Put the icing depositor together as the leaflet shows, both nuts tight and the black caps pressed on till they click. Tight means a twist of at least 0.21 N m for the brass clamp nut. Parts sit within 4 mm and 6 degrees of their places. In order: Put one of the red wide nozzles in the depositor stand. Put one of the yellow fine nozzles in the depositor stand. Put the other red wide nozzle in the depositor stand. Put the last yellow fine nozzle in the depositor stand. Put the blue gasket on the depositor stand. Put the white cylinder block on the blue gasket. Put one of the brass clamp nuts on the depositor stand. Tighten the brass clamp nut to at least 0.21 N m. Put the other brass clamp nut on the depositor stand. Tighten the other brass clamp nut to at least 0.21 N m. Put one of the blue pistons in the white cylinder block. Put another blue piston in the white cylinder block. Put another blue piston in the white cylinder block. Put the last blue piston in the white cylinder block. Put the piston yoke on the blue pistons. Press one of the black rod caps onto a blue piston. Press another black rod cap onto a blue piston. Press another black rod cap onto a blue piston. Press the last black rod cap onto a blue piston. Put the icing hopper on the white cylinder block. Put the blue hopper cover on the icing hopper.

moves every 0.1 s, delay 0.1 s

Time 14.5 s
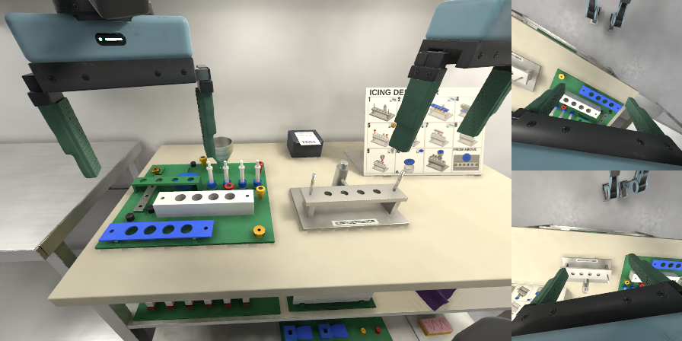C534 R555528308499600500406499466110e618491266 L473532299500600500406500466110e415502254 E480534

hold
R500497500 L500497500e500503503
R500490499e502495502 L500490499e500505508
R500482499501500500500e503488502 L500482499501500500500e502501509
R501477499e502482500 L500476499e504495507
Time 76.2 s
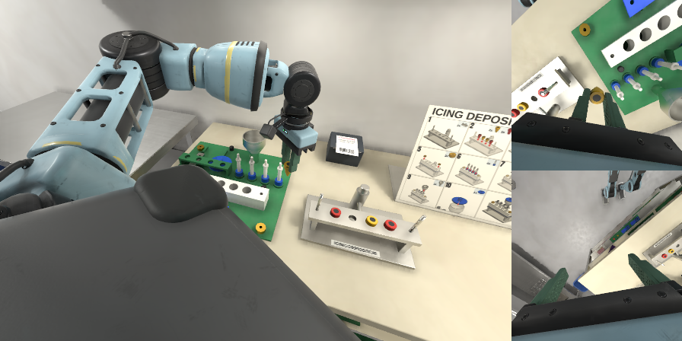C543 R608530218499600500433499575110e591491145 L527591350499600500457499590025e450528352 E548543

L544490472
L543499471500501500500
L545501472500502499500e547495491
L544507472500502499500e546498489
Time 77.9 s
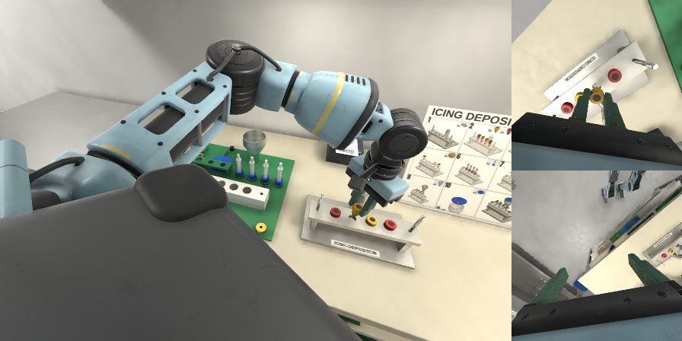C542 R608530219499600501433499575110e591491145 L564606327500600501461499592025e490533344 E548543

L500509499
L500512499
L500515500
L500515501
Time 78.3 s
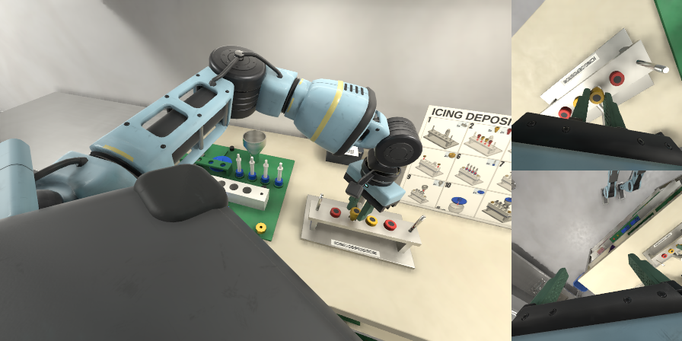C542 R608530219499600501433499575110e591491145 L564611327500600501461499592025e491535344 E548543

L500510500
hold
hold
L500501500500500500514
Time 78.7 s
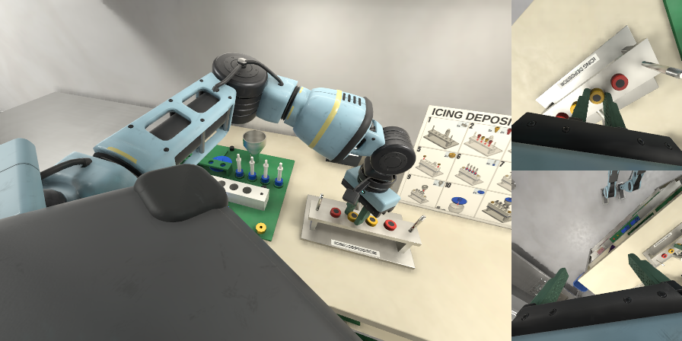C542 R608530219499600501433499575110e591491145 L564615327500600501461499592025e491537344 E548543

L500501500500500500513
hold
L500499500
hold
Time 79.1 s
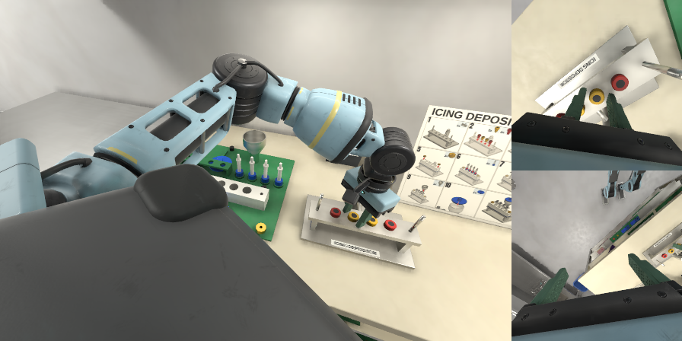C542 R608530219499600501433499575110e591491145 L564615327500600501461499592038e491537344 E548543

hold
hold
L500489501
L500476500
L499464500e496479499
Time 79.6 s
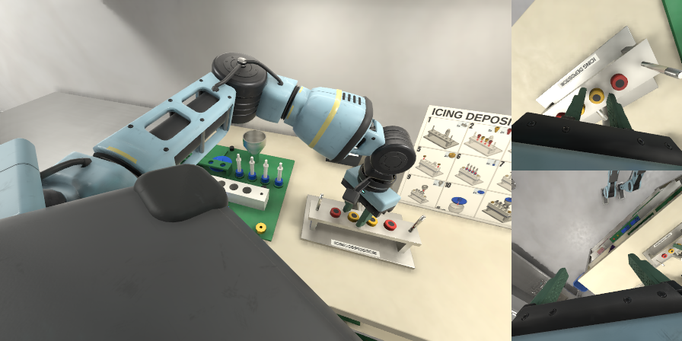C542 R608530219499600501433499575110e591491145 L564611327500600501461499592038e490535344 E548543

L495459501500501501500
L481464504500504501500
L465475509500506500500
L455488512500508500500
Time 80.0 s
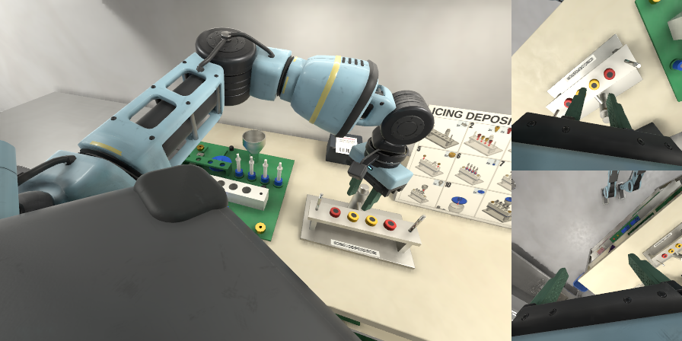C542 R608530218499600501433499575110e590491145 L559596328499600501463499593038e485527345 E548543

L451497513500509500500e452498513
L451503512499509501500e452501510
L451505513499509501500e450505508
L451508513500509500500e450509505
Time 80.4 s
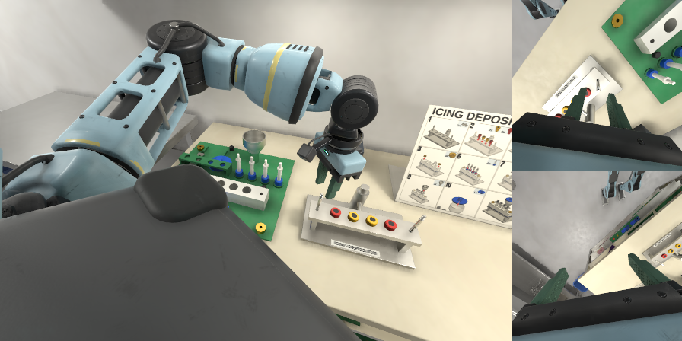C542 R608530218499600501433499575110e591491145 L539594333500600501476499597038e464527351 E548543

L450510512500509500500e449512502
L451508513500508501500
L451509512500508501504
L451510511500509501500
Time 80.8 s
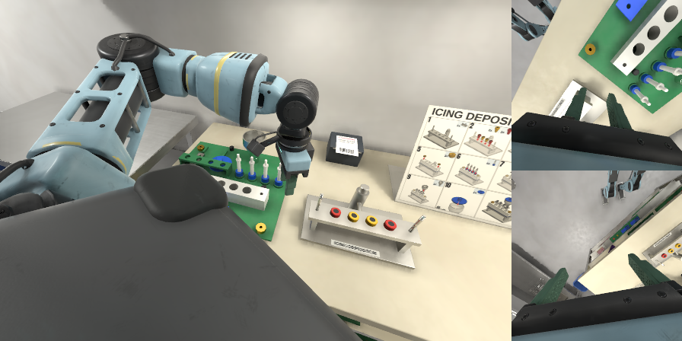C542 R608530219499600501433499575110e591491145 L517597339500600500489500599038e441532352 E548543

L451509512500509501500
L451509511500509500500
L450509510500509500500
L451509510500508501500
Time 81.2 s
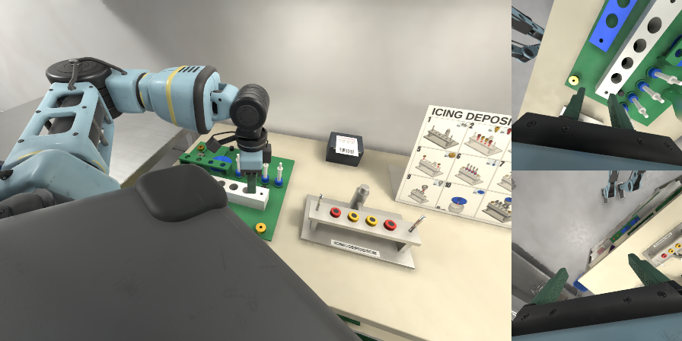C542 R608530219499600501433499575110e591491145 L495601344500600500503500600042e417540346 E548543

L450510509500508501507
L450509507500509501500
L450509507500509501514e460526461
L451511506500508500500e466526460
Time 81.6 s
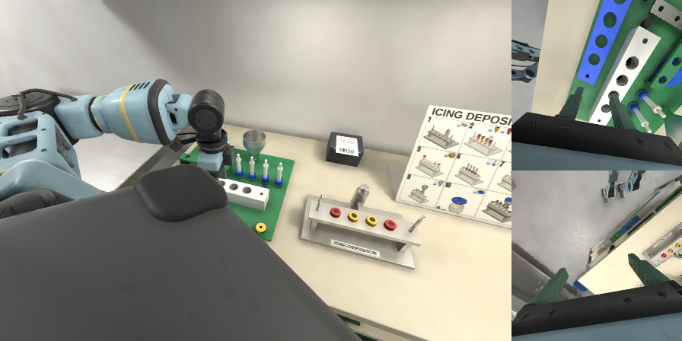C542 R608530219499600501433499575110e591491145 L470606348500600500518500598055e393553328 E548543

L452514504500508500505e471523459
L459519502500507501500e477515464
L468524502500506501500e483511472
L481523502
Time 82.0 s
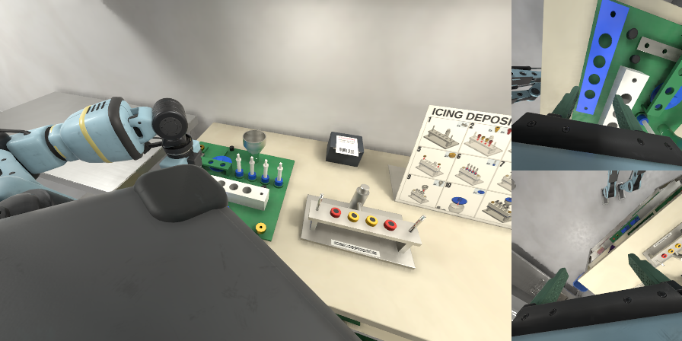C542 R608530218499600501433499575110e591491145 L452612349500600500528500596061e383560314 E548543

L491520501
L498511500501501500500
L500503500
L500500500500500500500
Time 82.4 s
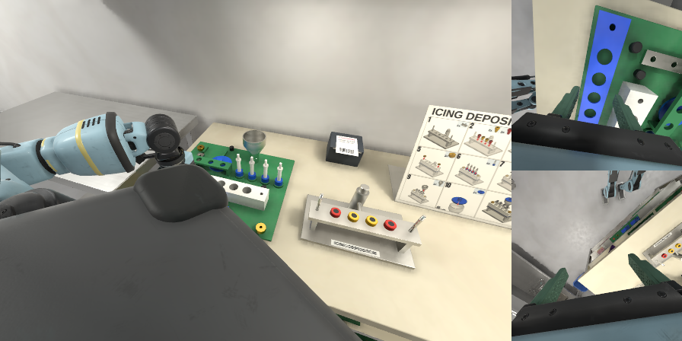C542 R608530219499600501433499575110e591491145 L447620350500600500532500595061e381561309 E548543

hold
L500501500
L501509500
L502517499
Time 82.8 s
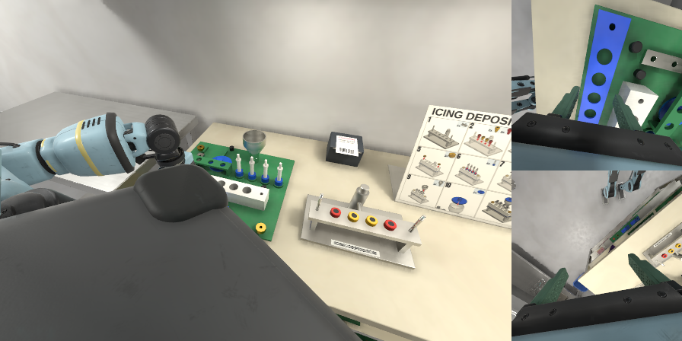C542 R608530219499600501433499575110e591491145 L447621350500600500532500595061e381561309 E548543

L501519499
L500516500e501501502
L500509500e502504501
Le501503500
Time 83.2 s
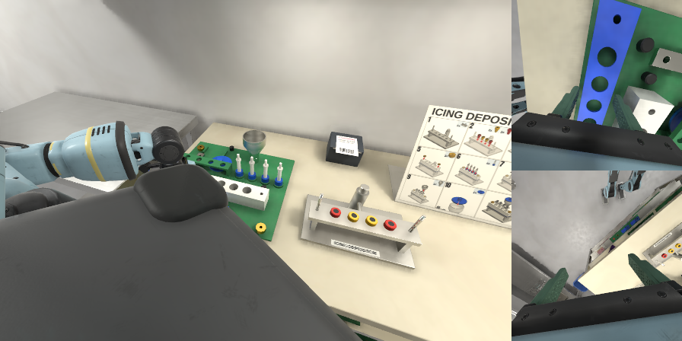C542 R608530219499600501433499575110e591491145 L447628350500600500532500595061e381561311 E548543

hold
hold
L500500500500500500478
hold
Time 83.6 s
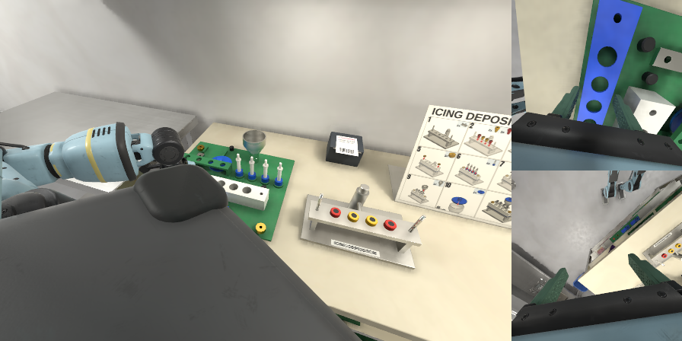C542 R608530219499600501433499575110e591491145 L447628350500600500532500595061e381561310 E548543

hold
hold
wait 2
L500488500
L500475500
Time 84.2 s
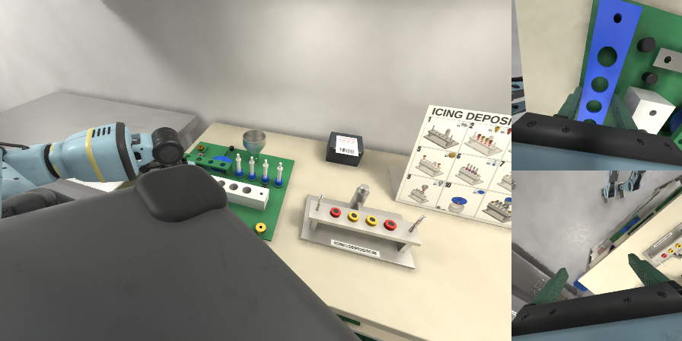C542 R608530218499600501433499575110e591491145 L447628350500600500532500595051e381561310 E548543

L500464500
L502457500e501501501
L514456499e508500515
L528461498
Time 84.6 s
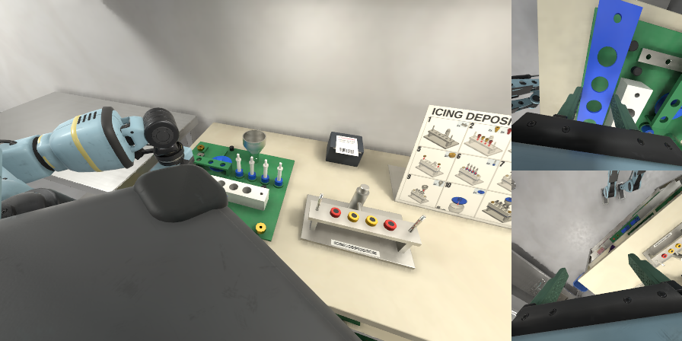C542 R608530219499600501433499575110e591491145 L448613350500600500532500595051e381561310 E548543

L541471498
L549482497
L552489496
L553492494
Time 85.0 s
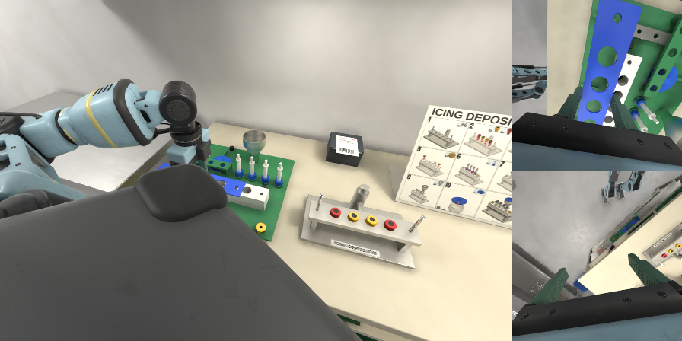C542 R608530219499600500433499575110e591491145 L467600348499600500532500595051e395551330 E548543

L552493493500499499500
L551493492
L552492490
L552492489501500500500e552474523
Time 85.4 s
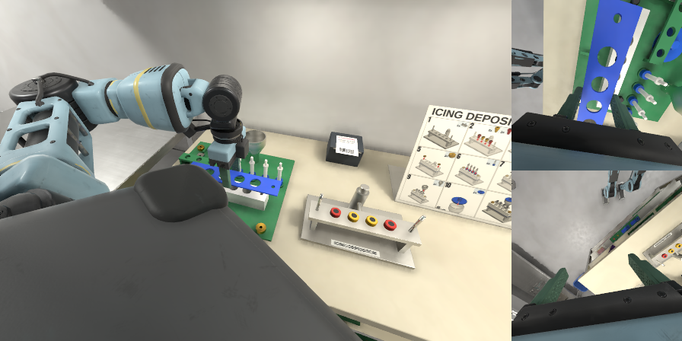C542 R608530219499600500433499575110e591491145 L487597346499600500531500595051e410543342 E548543

L552493489
L552493489
L550494487
L550492487e552484505
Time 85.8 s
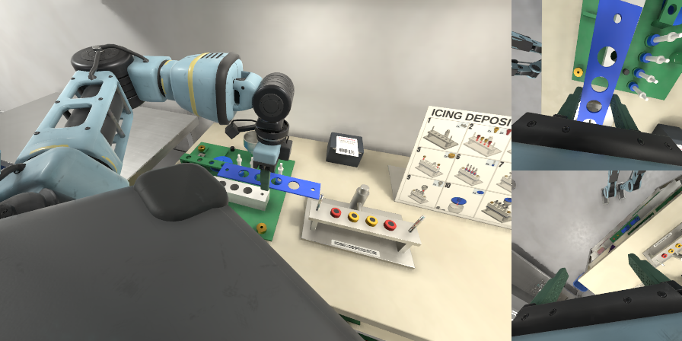C542 R608531219499600500433499575110e591491145 L511595341499600501531499595051e435534351 E548543

L550493487500499499500e552485501
L551493487e552489498
L551492487e551491494
L551495487e551494491
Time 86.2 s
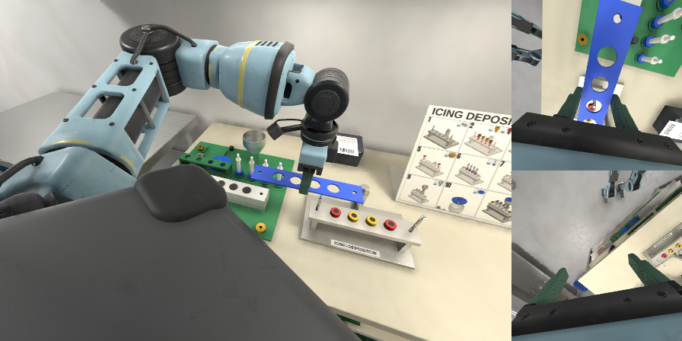C542 R608530218499600501433499575110e590491145 L533591335499600501530499596051e458527352 E548543

L551497487e550497488
L550501487e549501486
L547504488e545503484
L540510489e538507485
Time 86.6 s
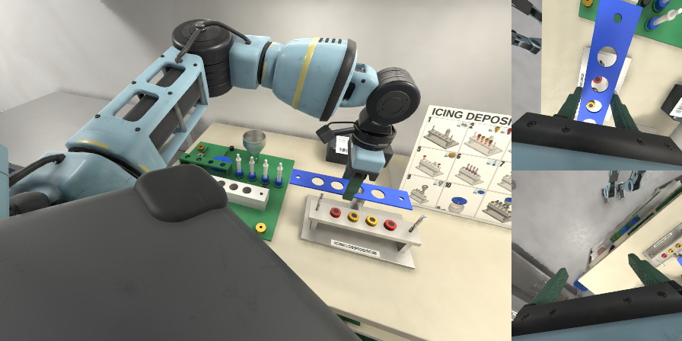C542 R608530218499600501433499575110e590491145 L556589329499600501530499596051e481525346 E548543

L527513493500499499500e526508489
L513516497
L504510500
L500504501
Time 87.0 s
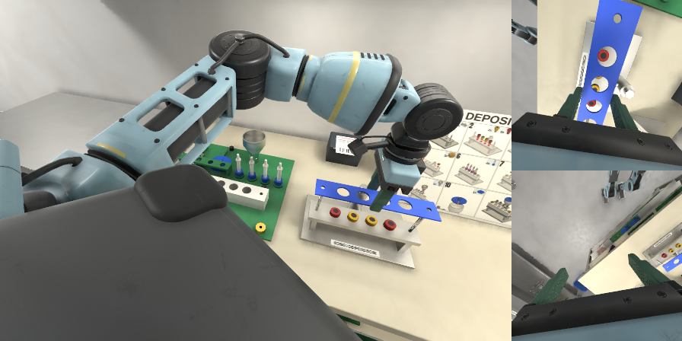C542 R608530219499600501433499575110e590491145 L569595325499600501529499596051e493529342 E548543

hold
hold
L500504500
L500508500499500501500
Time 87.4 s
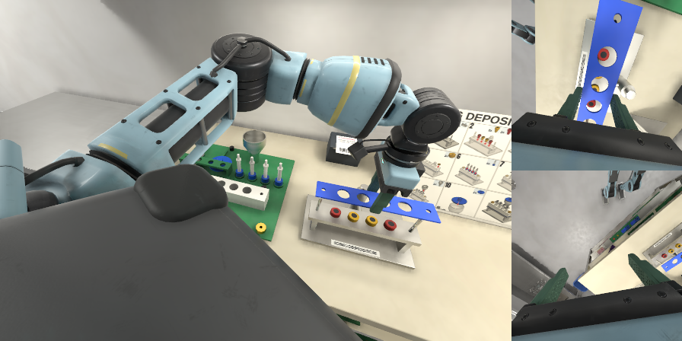C542 R608530219499600501433499575110e591491145 L569596326500600501529499596051e494530342 E548543

L500509500
L500507500
L500508500
L500511499
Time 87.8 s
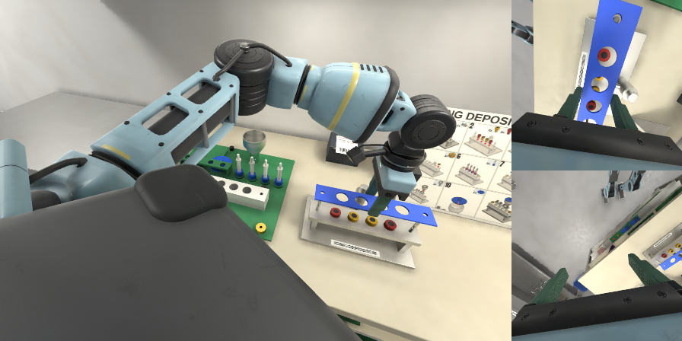C542 R608530219499600501433499575110e591491145 L569600325499600500529500596051e494532342 E548543

L500516500
L500519500
L500520500
L500519500e502507500
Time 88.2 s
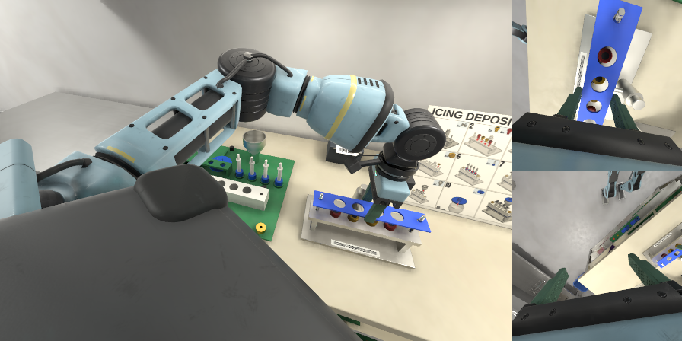C542 R608530219499600501433499575110e591491145 L569606325499600500529500596051e495535342 E548543

L500519500e503506499
L500516500
L501509500
hold
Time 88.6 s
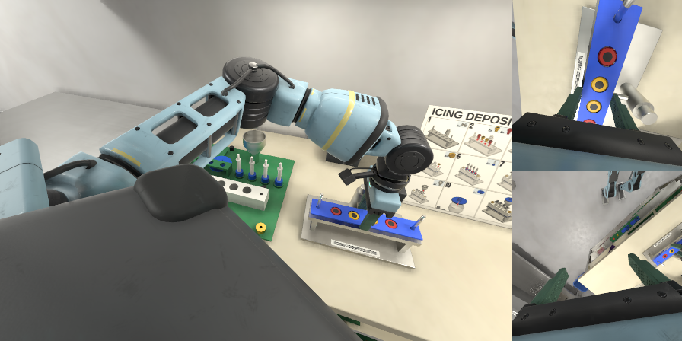C542 R608530219499600501433499575110e591491145 L569614325499600500529500596051e496539342 E548543

hold
hold
L500500500500500500515
L500500500500500500512
hold
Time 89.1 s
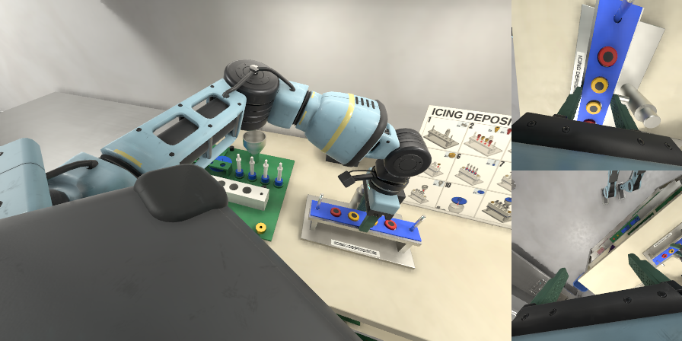C542 R608530219499600501433499575110e591491145 L569615325499600500529500596065e496539342 E548543

hold
hold
hold
L500489500
L500477500
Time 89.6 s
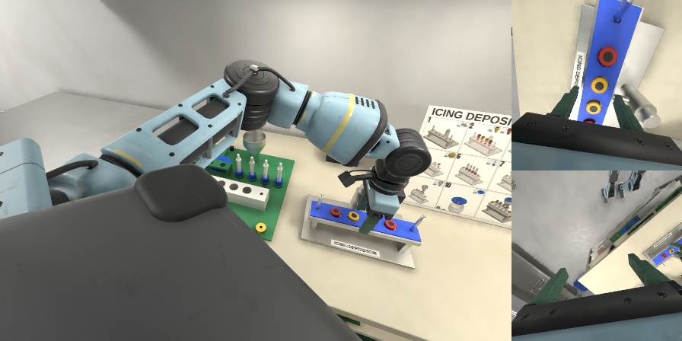C542 R608530219499600501433499575110e591491145 L569615325499600500529500596063e496539342 E548543

L499465500
L495461502
L481466507e478479508
L466478513500500500504e465484514
